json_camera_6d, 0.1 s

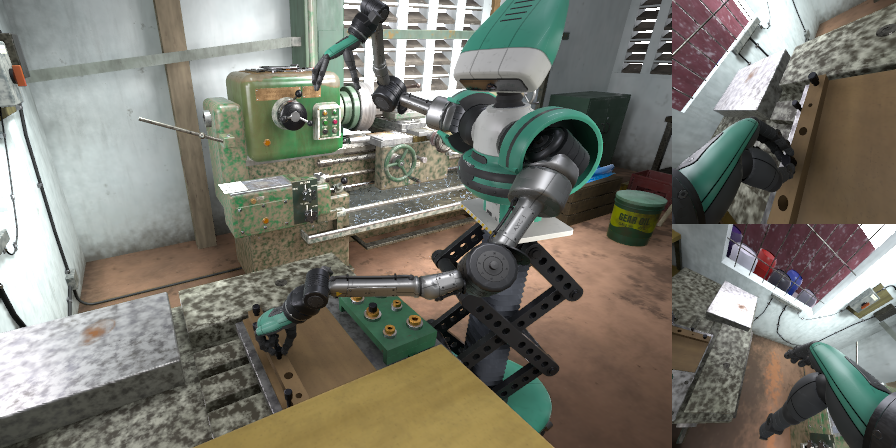R 4 -397 1103, 0 91 41, -99 5 -9, 96, tips 15 -12 123, 21 106 124, 4 106 125, -13 107 122, -28 104 102. L -130 285 878, 1 91 41, 95 13 -30, 9, tips 15 -34 124, 24 -58 125, 5 -59 125, -10 -40 61, -21 -39 55. Base. Camera 683, -1 -91 -42
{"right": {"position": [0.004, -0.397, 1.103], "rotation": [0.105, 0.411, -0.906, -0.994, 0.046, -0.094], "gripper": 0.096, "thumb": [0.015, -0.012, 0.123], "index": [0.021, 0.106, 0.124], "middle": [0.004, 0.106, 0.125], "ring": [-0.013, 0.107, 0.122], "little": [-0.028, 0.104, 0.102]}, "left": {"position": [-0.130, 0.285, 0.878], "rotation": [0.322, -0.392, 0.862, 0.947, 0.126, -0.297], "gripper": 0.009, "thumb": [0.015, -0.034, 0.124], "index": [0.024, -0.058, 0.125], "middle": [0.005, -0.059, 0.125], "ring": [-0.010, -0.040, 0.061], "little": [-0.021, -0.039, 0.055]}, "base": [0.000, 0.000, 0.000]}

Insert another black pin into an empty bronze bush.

{"right": {"position": [0.004, -0.397, 1.103], "rotation": [0.105, 0.411, -0.906, -0.994, 0.046, -0.095], "gripper": 0.096, "thumb": [0.015, -0.012, 0.123], "index": [0.021, 0.106, 0.124], "middle": [0.004, 0.106, 0.125], "ring": [-0.013, 0.107, 0.122], "little": [-0.028, 0.104, 0.102]}, "left": {"position": [-0.131, 0.273, 0.873], "rotation": [0.322, -0.392, 0.862, 0.947, 0.126, -0.297], "gripper": 0.000, "thumb": [0.018, -0.054, 0.116], "index": [0.021, -0.047, 0.122], "middle": [0.005, -0.049, 0.121], "ring": [-0.010, -0.040, 0.059], "little": [-0.021, -0.039, 0.054]}, "base": [0.000, 0.000, 0.000]}
